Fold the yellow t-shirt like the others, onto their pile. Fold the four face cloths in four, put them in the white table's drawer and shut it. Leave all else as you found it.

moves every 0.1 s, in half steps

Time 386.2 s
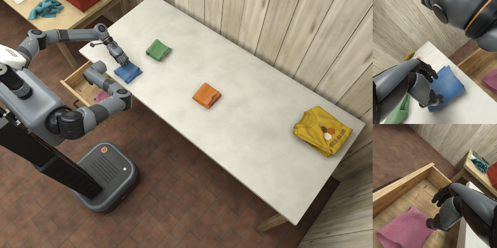C564 R340863498504600491416508554044t517517624i526577624m506577624r485577621e411786424 L383843525517597484430524568043t516483624i526423625m506423625r485423621e288775513

hold
hold
R500500500
hold
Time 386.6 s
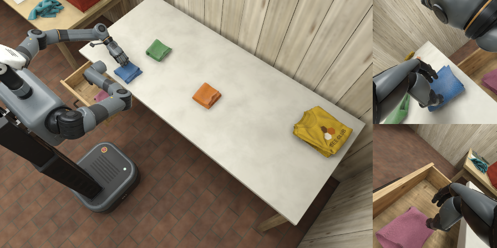C564 R340863499504599491416508554044t517517624i526577624m506577624r485577621e411786424 L383843525517597484430524568043t516483624i526423625m506423625r485423621e288775513

R506492495
R514478488500502497500 L500502500
R521468484 L500502500501500502500
R525462481499502496500 L500502500
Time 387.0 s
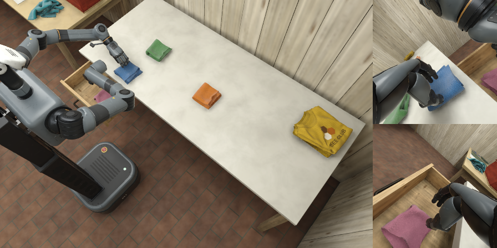C564 R343858496505599491417510555044t517517624i526577624m506577624r485577621e415784422 L383843525517597484430523568043t516483624i526423625m506423625r485423621e288775513

R530458477500504494500 L500502500
R531458475500504494500
R536460474499504496500 L500502500
R542462472499504496500 L500504500501500502500
